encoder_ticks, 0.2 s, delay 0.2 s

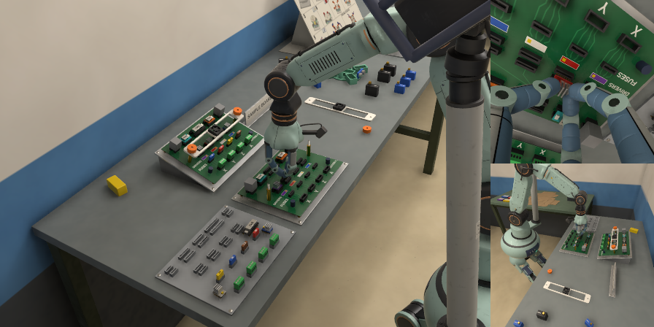R joints -22 10 104 -4 54 -84, 409 169 52, 1 2 -100, -30 95 2, 7, tips 0 -23 146, 5 1 147, -5 1 147. Torso joints 154. Base. Camera -335 869 820, 64 -50 -59, -64 -76 -6
1798,2167,3232,2004,2666,1095,7,0,-23,146,5,1,147,-5,1,147,154,0,0,2048

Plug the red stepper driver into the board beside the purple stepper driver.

1797,2174,3229,2005,2667,1090,12,0,-12,141,-13,-8,135,13,-8,134,154,0,0,2048
